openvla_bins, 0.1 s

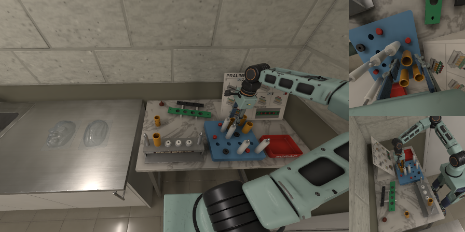R 333 17 716, 1 68 73, -3 -73 68, 51. Base. Camera 648, 0 -68 -74

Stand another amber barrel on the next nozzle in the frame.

129 130 130 128 128 128 93 128 128 128
